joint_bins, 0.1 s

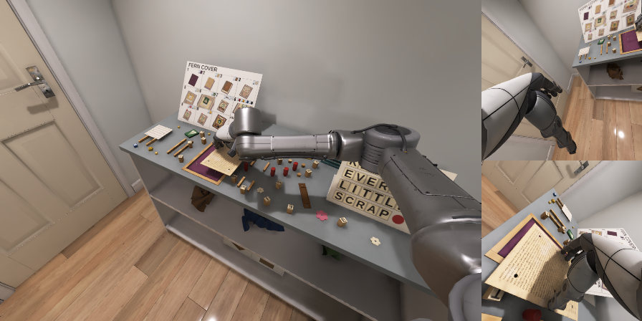R joints 68 46 -73 106 37 -62 37, 718 -84 68, 27 -22 -94, 73 68 5, 94, tips 9 -6 133, 26 110 135, 6 98 135, -11 98 131. L joints -12 84 50 132 90 -92 35, 425 500 301, 0 0 -100, -100 0 0, 104, tips 9 10 133, 25 -112 135, 7 -113 135, -11 -113 131. Torso joints 650. Base. Head -11 41. Camera 137 -14 536, 73 -14 -66, -19 -98 0

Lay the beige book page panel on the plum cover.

130 120 127 118 128 130 126 195 128 128 128 128 128 128 128 128 128 128 128 128 128 128 128 128 128 128 128 255 128 128 128 128 128 128 128 128 128 128 128 128 128 128 128 128 128 128
